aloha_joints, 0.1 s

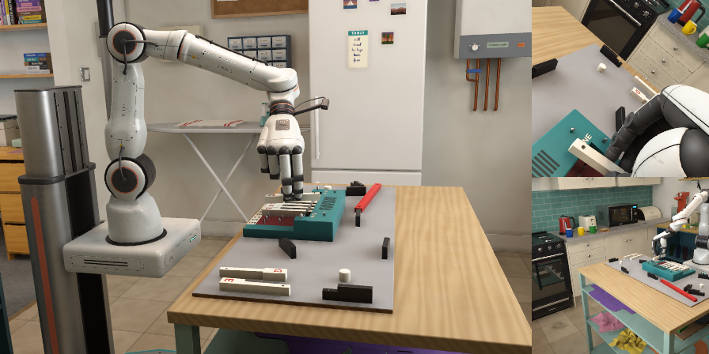R joints -12 -1 114 -65 87 83, 525 -38 112, 3 -1 -100, 16 -99 1, 8, tips 22 53 176, 33 83 177, 9 82 177, -14 60 79, -31 59 72. Torso joints 409. Base. Camera 766 -1240 434, -24 94 -22, 97 24 -3
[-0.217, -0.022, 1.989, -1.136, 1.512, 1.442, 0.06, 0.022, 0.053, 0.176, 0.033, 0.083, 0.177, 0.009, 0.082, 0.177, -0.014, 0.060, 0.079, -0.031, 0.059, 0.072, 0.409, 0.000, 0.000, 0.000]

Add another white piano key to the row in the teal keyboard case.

[-0.271, 0.019, 1.978, -1.135, 1.646, 1.531, 0.00, 0.022, 0.062, 0.173, 0.033, 0.079, 0.176, 0.009, 0.079, 0.176, -0.014, 0.061, 0.079, -0.030, 0.059, 0.073, 0.409, 0.000, 0.000, 0.000]
